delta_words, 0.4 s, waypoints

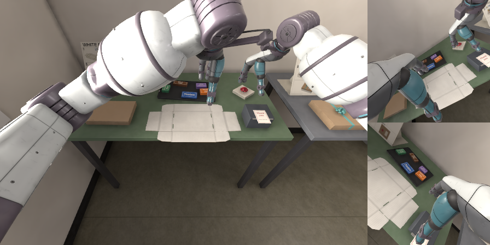R 301 380 583, 4 98 -17, -25 18 95, 119, tips 21 -14 152, 30 130 154, 6 130 155. L 80 286 432, 0 100 0, 0 0 -100, 119, tips 22 14 152, 30 -130 154, 6 -130 154. Base. Head 0 47. Camera 1383, 0 73 68, 100 0 0

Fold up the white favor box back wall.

R left 6 down 20 away 6 close 14t500511501i500490501m500489500 L left 37 down 34 away 30 tipnear 1 cw 2 close 14t500490501i500510501m500511500 B500500500
